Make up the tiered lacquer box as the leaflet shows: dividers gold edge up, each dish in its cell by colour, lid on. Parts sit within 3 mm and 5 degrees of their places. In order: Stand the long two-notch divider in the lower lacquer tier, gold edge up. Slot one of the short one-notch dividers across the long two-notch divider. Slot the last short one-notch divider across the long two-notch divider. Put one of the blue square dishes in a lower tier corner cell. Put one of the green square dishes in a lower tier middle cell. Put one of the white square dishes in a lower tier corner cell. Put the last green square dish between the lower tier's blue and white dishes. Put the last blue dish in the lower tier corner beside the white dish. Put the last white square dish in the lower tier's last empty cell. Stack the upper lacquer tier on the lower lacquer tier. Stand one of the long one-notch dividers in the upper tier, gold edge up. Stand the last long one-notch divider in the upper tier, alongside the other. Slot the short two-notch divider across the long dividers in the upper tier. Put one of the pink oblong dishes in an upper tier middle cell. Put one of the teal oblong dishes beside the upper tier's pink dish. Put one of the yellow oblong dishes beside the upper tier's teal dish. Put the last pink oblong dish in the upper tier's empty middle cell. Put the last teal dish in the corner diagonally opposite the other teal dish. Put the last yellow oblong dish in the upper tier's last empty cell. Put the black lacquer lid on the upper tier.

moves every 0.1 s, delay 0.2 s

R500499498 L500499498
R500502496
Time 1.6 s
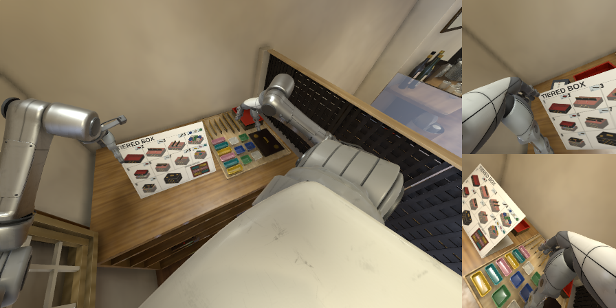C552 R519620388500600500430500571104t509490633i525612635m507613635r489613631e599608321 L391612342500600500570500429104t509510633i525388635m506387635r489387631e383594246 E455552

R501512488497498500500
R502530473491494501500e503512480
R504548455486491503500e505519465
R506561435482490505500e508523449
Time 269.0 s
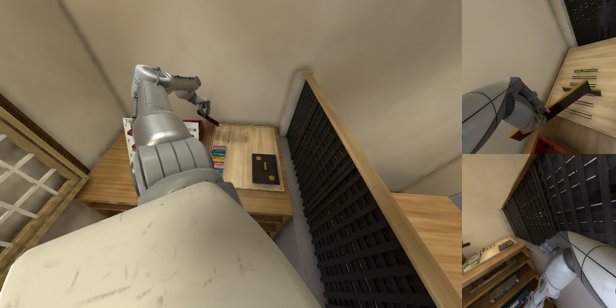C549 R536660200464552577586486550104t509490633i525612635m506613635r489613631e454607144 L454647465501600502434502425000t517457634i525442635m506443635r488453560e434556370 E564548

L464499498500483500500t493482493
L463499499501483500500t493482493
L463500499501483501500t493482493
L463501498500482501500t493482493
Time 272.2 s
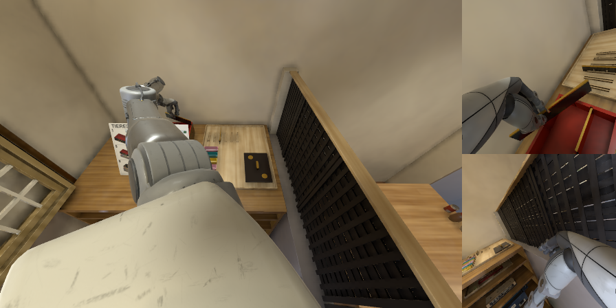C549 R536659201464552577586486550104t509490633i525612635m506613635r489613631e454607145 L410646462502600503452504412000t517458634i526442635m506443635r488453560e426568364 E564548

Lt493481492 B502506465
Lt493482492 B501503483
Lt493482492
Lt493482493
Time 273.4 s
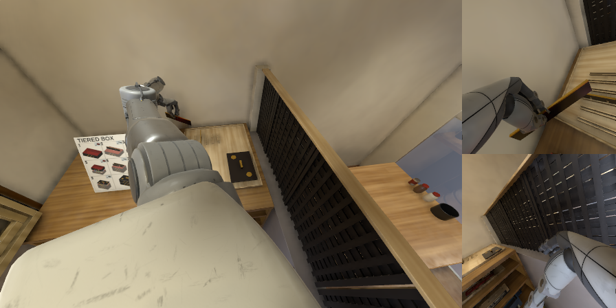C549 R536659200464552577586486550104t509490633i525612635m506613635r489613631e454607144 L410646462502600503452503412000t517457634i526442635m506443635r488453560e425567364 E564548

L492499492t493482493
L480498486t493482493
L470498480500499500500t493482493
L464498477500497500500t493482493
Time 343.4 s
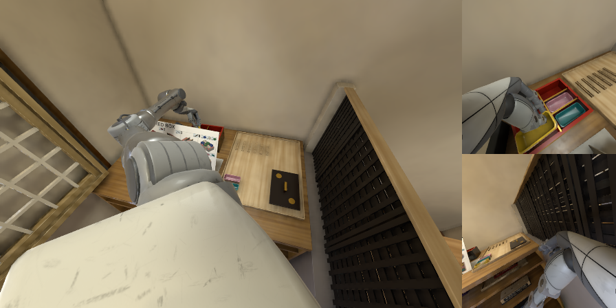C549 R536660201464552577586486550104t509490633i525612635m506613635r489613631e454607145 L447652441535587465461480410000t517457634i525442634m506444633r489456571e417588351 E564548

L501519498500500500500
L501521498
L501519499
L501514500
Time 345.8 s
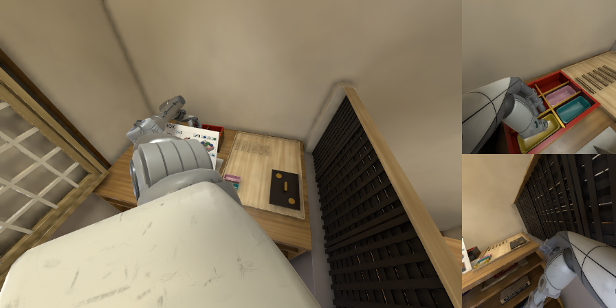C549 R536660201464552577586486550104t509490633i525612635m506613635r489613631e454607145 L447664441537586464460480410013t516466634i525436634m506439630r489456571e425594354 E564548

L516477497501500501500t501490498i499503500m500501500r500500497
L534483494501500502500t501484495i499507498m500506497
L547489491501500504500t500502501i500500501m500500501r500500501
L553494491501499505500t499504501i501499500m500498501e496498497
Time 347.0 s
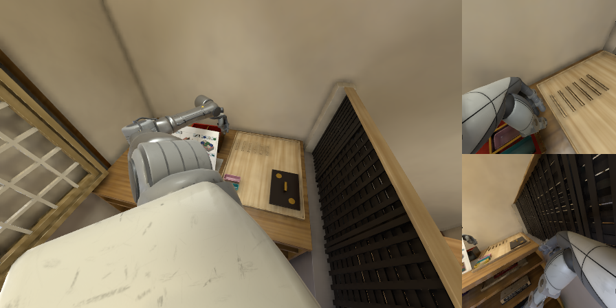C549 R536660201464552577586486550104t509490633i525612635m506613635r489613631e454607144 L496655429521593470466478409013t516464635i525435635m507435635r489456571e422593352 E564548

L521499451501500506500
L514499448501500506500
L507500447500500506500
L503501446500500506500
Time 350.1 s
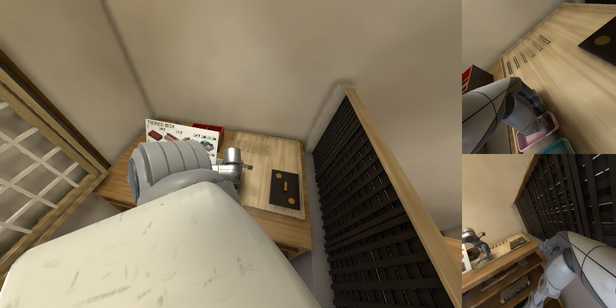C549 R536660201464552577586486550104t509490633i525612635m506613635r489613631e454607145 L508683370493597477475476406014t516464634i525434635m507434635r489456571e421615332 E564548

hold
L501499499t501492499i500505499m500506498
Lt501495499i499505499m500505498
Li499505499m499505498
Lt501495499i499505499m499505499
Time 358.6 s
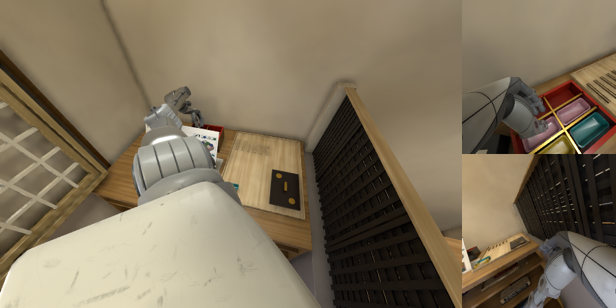C549 R536660200464552577586486550104t509490633i525612635m506613635r489613631e454607144 L450657452531589465464477410017t516468634i525436634m506433634r489456571e434586363 E564548

L501493499
L501498499
hold
hold
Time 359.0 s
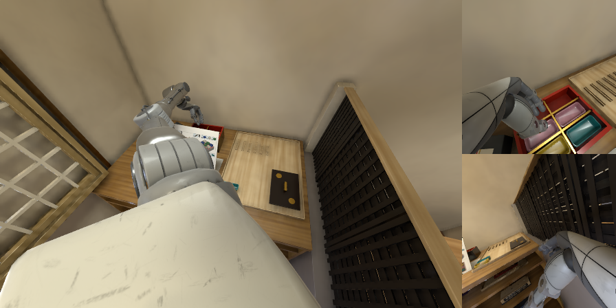C549 R536660201464552577586486550104t509490633i525612635m506613635r489613631e454607144 L450652452531588465464477410016t516467634i525435635m506435635r489456571e431585362 E564548

hold
hold
L501498497
hold
hold
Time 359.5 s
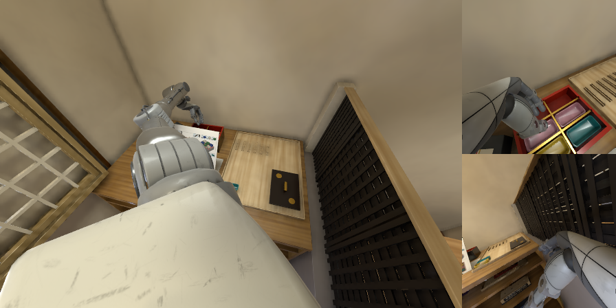C549 R536660200464552577586486550104t509490633i525612635m506613635r489613631e454607144 L450652452531588465464477410016t516467634i525435635m506435635r489456571e431585362 E564548

hold
Lt500497500i501500500
Lt500496499i500502499m500501500r500500499
Lt500499500i501500500m500500501r500501500
Lt500499500r500501500
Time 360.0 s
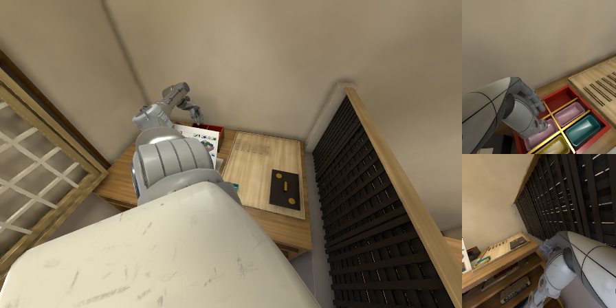C549 R536660200464552577586486550104t509490633i525612635m506613635r489613631e454607144 L450652452531588465464477410014t516465634i525435635m506435635r489456571e430585362 E564548

Lr500500501
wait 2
L502499499
L505498500499500503500
L510498501498500506500r500500499
L515497502498500509500
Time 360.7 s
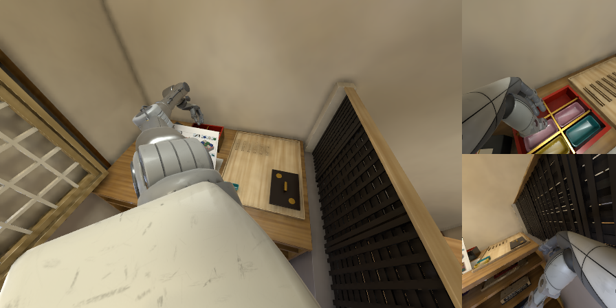C549 R536660201464552577586486550104t509490633i525612635m506613635r489613631e454607144 L450652452530589465465476410013t516464634i526435635m506435636r489457572e431585362 E564548

L520497503498500513500
L525497504499500515500
L529497504500500517500e510489508
L534497502502499519500e509487509
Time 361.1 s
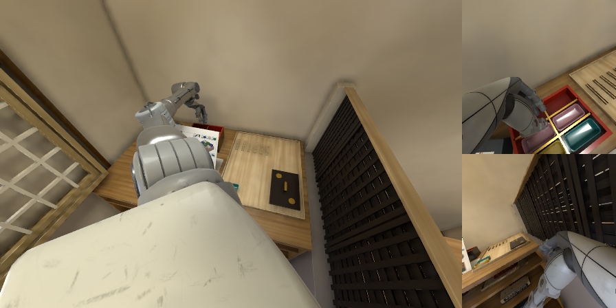C549 R536660200464552577586486550104t509490633i525612635m506613635r489613631e454607144 L458651454514591462470467410013t516464634i526435635m506435636r489457571e434583364 E564548

L538498499505499519500e508489508
L542501496508500518500e509490508
L544503491510500517500e509488508
L546507484512501515500e509487508
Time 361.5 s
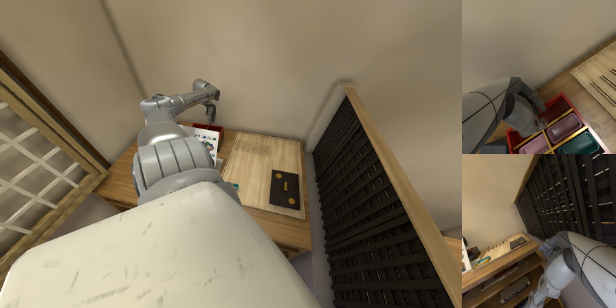C549 R536660200464552577586486550104t509490633i525612635m506613635r489613631e454607144 L473652454487594468480466408013t516464634i526435635m506435636r489457571e437577368 E564548

L546512476513503511500e507485507
L544516467513504507500e506485506
L539519457511505503500e504484505
L532523447509506500500e504483505
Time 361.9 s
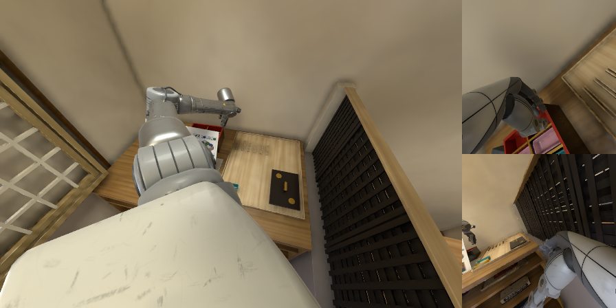C549 R536660201464552577586486550104t509490633i525612635m506613635r489613631e454607144 L491656445469594488482482403013t516464634i526435635m506435636r489457571e440571371 E564548

L523525439506506497500e503484504
L515524433502505494500e501482503
L507523427498504492500e502483503
L499519425495502491500e500481502
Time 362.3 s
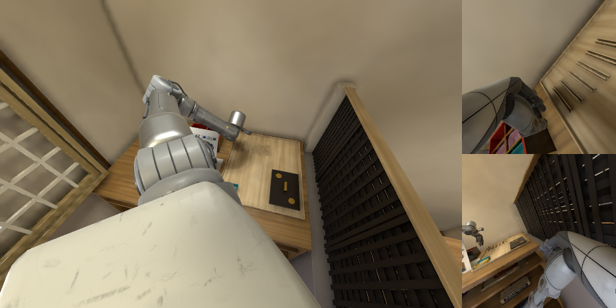C549 R536660201464552577586486550104t509490633i525612635m506613635r489613631e454607144 L503667420471596501473493404013t516464634i526435635m506435636r489457571e442564373 E564548

L493514427493500491500e498481501
L488510430491499492500e500484501
L487505435490498493500e498486500
L487501443489496494500e499487500
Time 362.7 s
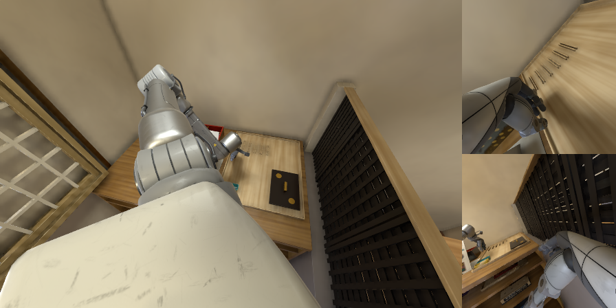C549 R536660201464552577586486550104t509490633i525612635m506613635r489613631e454607145 L501674388484598494470489405013t516464634i526435635m506435636r489457571e442556374 E564548

L488499451490496495500e499488500
L490496462492496496500e498489500
L493497472494497497500e499494499
L496498483496498499500e501495501
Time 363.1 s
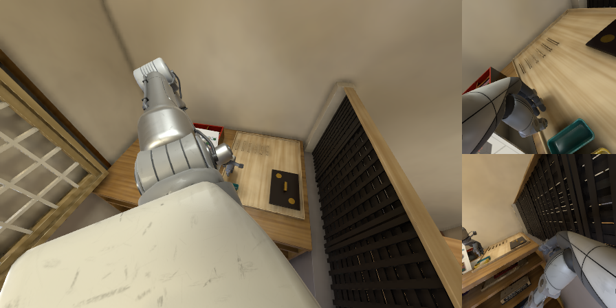C549 R536660201464552577586486550104t509490633i525612635m506613635r489613631e454607145 L496673366493598480474479406013t516464634i526435635m506435636r489457571e441552374 E564548

L498499493e500498500
Le500497501
L500499500499500500500
L501499500
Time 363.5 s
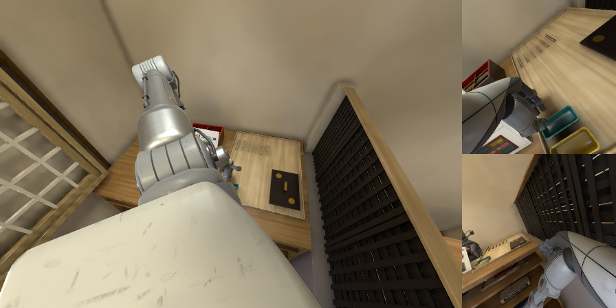C549 R536660201464552577586486550104t509490633i525612635m506613635r489613631e454607145 L494673361494597477475476406013t516464634i526435635m506435636r489457571e441551374 E564548

hold
L499505498
L496511497500499500500
L495516498
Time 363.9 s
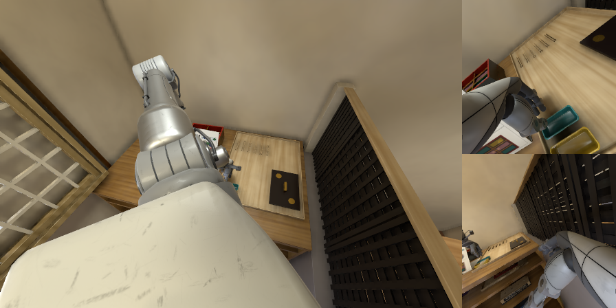C549 R536660201464552577586486550104t509490633i525612635m506613635r489613631e454607145 L494674361494597476475476406013t516464634i526435635m506435636r489457571e441552374 E564548

L497517499500499500500
L499515499
L500512499
L500507499
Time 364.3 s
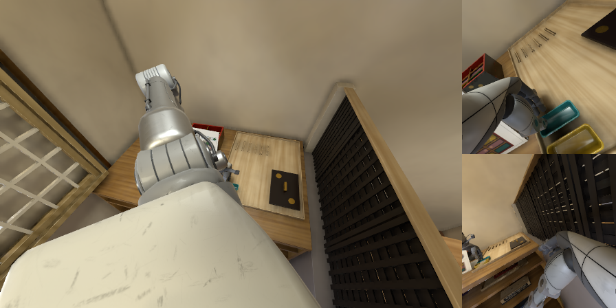C549 R536660201464552577586486550104t509490633i525612635m506613635r489613631e454607145 L493682361495597476476475406013t516464634i526435635m506435636r489457571e441558373 E564548

hold
hold
hold
hold
L501500500
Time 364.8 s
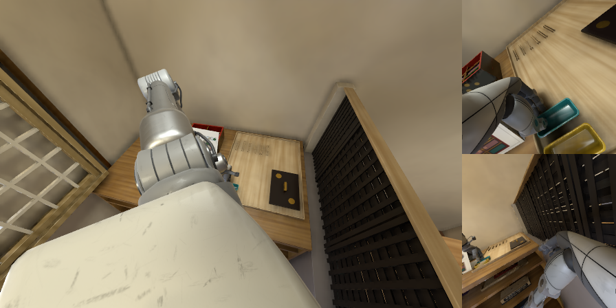C549 R536660201464552577586486550104t509490633i525612635m506613635r489613631e454607145 L493684361495597476477475406013t516464634i526435635m506435636r489457571e441560373 E564548

hold
L500500500
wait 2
Lt500498500i499502500m500503499
Lt501494500i499505499m500507497
Lt501493500i499505499
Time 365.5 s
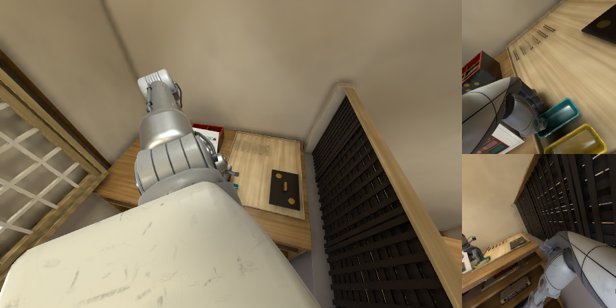C549 R536660201464552577586486550104t509490633i525612635m506613635r489613631e454607145 L493684361495597476476475406013t516464634i526435635m506435636r489457571e441560373 E564548

Lt501494500i499506499m500506498
Li499506498m500505498
Lt501494499i499506498m499505498
Lt502491497i499507497m499506497
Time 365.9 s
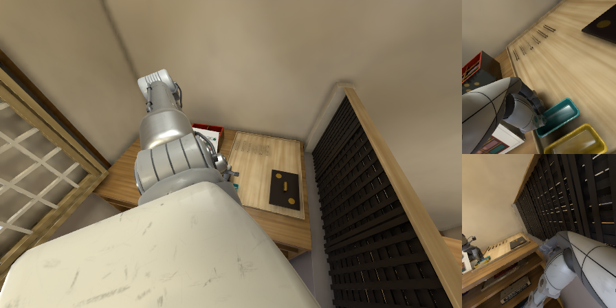C549 R536660201464552577586486550104t509490633i525612635m506613635r489613631e454607145 L493684361495597476476475406001t517459635i525442634m507442633r489457571e441560373 E564548

Lt502490497i499507497m499506497
Lt502489497i499507497m500506497
Lt502488496m500506497
Lt503487495m500507496
hold
L501498500
L501492499
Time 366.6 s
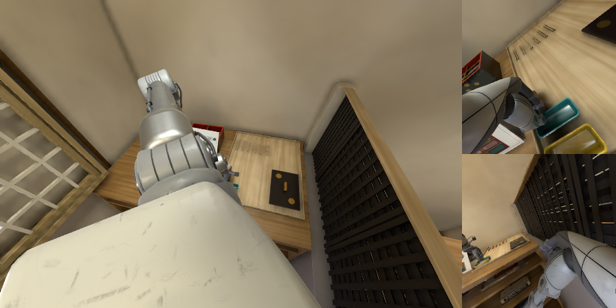C549 R536660201464552577586486550104t509490633i525612635m506613635r489613631e454607145 L493684361495597476476475406000t517458634i525444634m506444632r489457571e441560373 E564548

L500486499
L500480499
L500478499
L501485499
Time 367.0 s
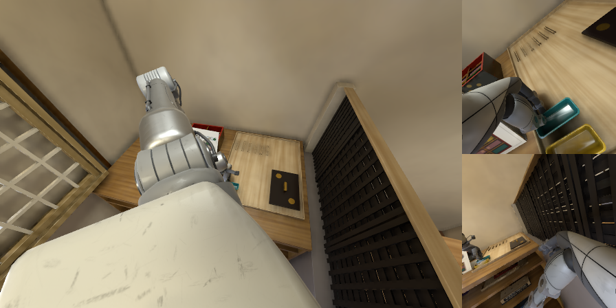C549 R536660201464552577586486550104t509490633i525612635m506613635r489613631e454607145 L493680361495597476477476406000t517458634i525444634m506444632r489457571e440555373 E564548

hold
hold
hold
L501486500501500502500
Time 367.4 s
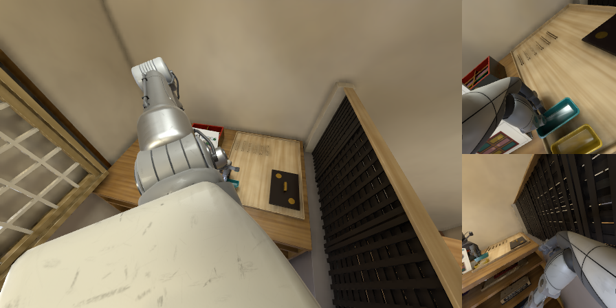C549 R536660201464552577586486550104t509490633i525612635m506613635r489613631e454607145 L493675361495597476477475406000t517458634i525444634m506444632r489457571e440552374 E564548

L501471501
L503461506500500503500
L504456513500500504500
L506457524501501505500
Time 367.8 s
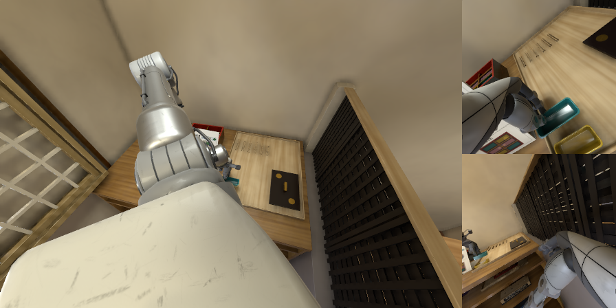C549 R536660201464552577586486550104t509490633i525612635m506613635r489613631e454607145 L493667362493597477477476406000t517458634i525444634m506444632r489457571e440542373 E564548

L508462535501501505500
L509471544501500505500
L510480550501500505500
L511489553501501505500
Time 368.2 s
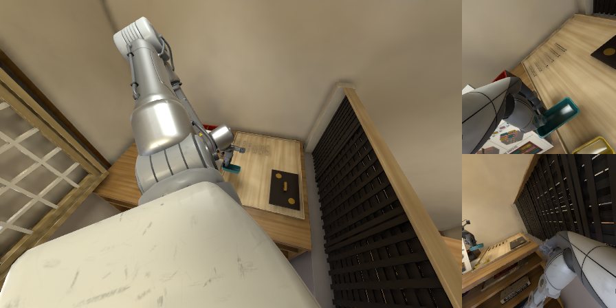C549 R536660201464552577586486550104t509490633i525612635m506613635r489613631e454607145 L495650375486596478478475406000t517458634i525444634m506445632r489457571e441526370 E564548

L510495554502501506500
L508498554502500506500
L505499554502500506500
L499499554502501506500
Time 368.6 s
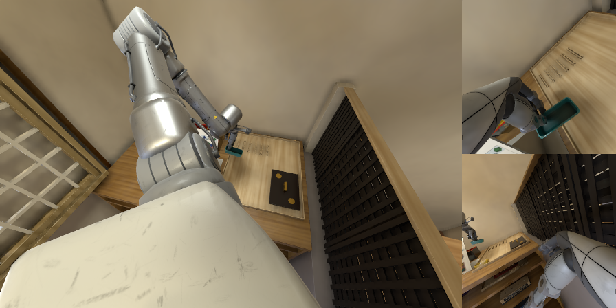C549 R536660201464552577586486550104t509490633i525612635m506613635r489613631e454607145 L499646398477595479479474406000t517458634i525444634m506445632r489457571e444529372 E564548

L493499553502501506500
L485499551503501506500
L477499549503501506500
L469499545503500505500
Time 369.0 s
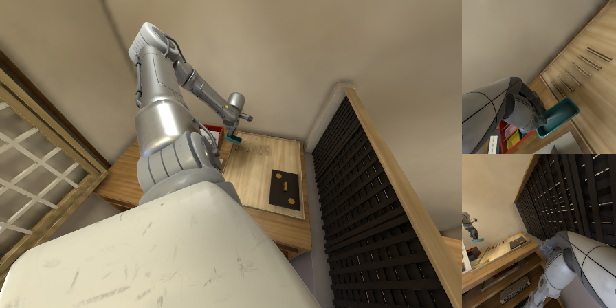C549 R536660201464552577586486550104t509490633i525612635m506613635r489613631e454607144 L498646422469593480481473405000t517458634i525444634m506445632r489457571e447536374 E564548

L463499540503500505500
L458500535502501506500
L455500531502501506500
L452499528503501506500
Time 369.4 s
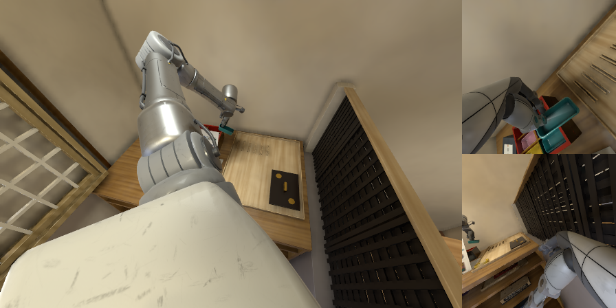C549 R536660201464552577586486550104t509490633i525612635m506613635r489613631e454607144 L484646441462591482482474405000t517458634i525444634m506445632r489457571e448539375 E564548

L450499526502501506500
L451500524502501506500e502507502
L455500523502500505500
L460500521502500504500
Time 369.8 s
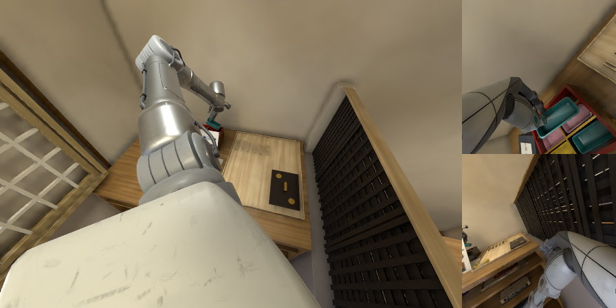C549 R536660201464552577586486550104t509490633i525612635m506613635r489613631e454607144 L463646454455588484483474405000t517458634i525444634m506445632r489457571e448541375 E564548

L465502517502501504500
L474507512
L483510507501500502500
L492507502
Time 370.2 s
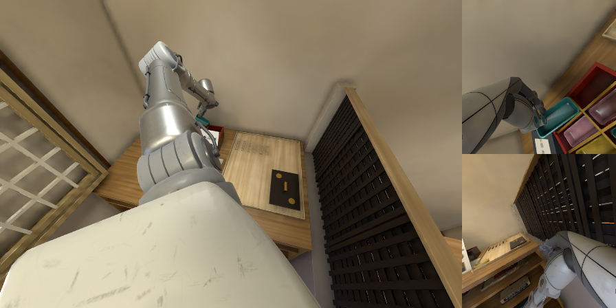C549 R536660200464552577586486550104t509490633i525612635m506613635r489613631e454607144 L447646464450586486484475404000t517458634i525444634m506445632r489457571e448546376 E564548

hold
hold
L500498499500500501500
hold
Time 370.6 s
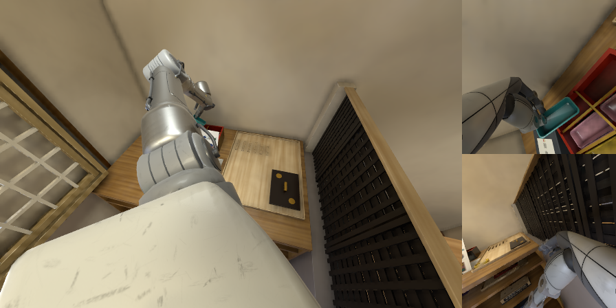C549 R536660200464552577586486550104t509490633i525612635m506613635r489613631e454607144 L444649465449585486485475404000t517458634i525444634m506445632r489457571e449549376 E564548

hold
L500500499502499501500
L499502498503497502500
L499509498
